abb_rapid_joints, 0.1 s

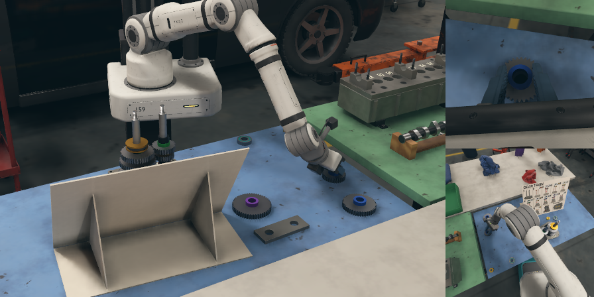R joints -32 62 81 60 59 44, 496 468 31, -42 61 -67, 82 57 1, 33. Torso joints 493. Base. Camera 1887 -135 902, -86 18 -48, 19 98 2
MoveAbsJ [-32.1,62.5,80.7,60.2,58.7,44.0], vmax, fine, tool0;
g_MoveTo 32.6;
Set_torso [492.9];
Set_base [0.0,0.0,0.0];

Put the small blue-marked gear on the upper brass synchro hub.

MoveAbsJ [-31.9,61.4,81.2,59.8,59.0,44.4], vmax, fine, tool0;
g_MoveTo 16.5;
